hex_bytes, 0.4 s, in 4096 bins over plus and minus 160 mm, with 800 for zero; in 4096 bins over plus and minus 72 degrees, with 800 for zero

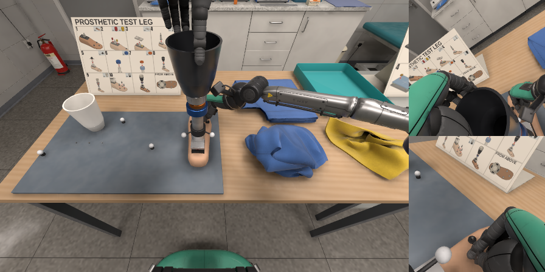R -18 408 398, -42 88 -21, -49 -2 87, 0, tips 9 51 121, 18 48 125, 6 44 74, -10 41 66, -22 39 59. L -16 115 307, 0 100 0, 16 0 -99, 93, tips 15 8 124, 21 -101 126, 4 -99 125, -13 -95 122, -28 -95 107. Base. Head 0 42. Camera 1267, 0 77 64, 100 0 0

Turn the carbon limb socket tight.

800800800800800800FFF80080080080080080080080080080080080080080080080281880B800800B38307800800800800800800800800800800800800800800800800800800800800
